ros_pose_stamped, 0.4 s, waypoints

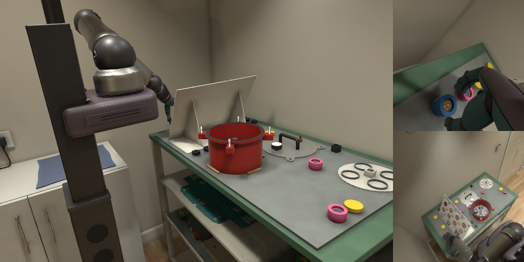R 400 382 77, 4 -9 -99, 90 43 0, 53, tips 15 12 124, 24 80 125, 6 81 126, -10 40 66, -21 39 59. Base. Camera -138 -818 471, 45 83 -33, 86 -50 -8
pose: {position: {x: 0.3997, y: 0.3821, z: 0.0775}, orientation: {x: 0.535, y: 0.843, z: -0.028, w: 0.044}}
gripper: {position: 0.0533}
thumb: {thumb_x: 0.0148, thumb_y: 0.0123, thumb_z: 0.1244}
index: {index_x: 0.0238, index_y: 0.0804, index_z: 0.1255}
middle: {middle_x: 0.0061, middle_y: 0.0808, middle_z: 0.1256}
ring: {ring_x: -0.0095, ring_y: 0.0399, ring_z: 0.0656}
little: {little_x: -0.0214, little_y: 0.0393, little_z: 0.0592}
base: {forward: 0.0000, left: 0.0000, turn_left: 0.000}

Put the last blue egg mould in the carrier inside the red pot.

pose: {position: {x: 0.4001, y: 0.3813, z: 0.0472}, orientation: {x: 0.535, y: 0.843, z: -0.028, w: 0.044}}
gripper: {position: 0.0389}
thumb: {thumb_x: 0.0148, thumb_y: 0.0190, thumb_z: 0.1244}
index: {index_x: 0.0238, index_y: 0.0725, index_z: 0.1255}
middle: {middle_x: 0.0061, middle_y: 0.0717, middle_z: 0.1256}
ring: {ring_x: -0.0095, ring_y: 0.0399, ring_z: 0.0654}
little: {little_x: -0.0212, little_y: 0.0394, little_z: 0.0592}
base: {forward: -0.0001, left: -0.0002, turn_left: 0.000}
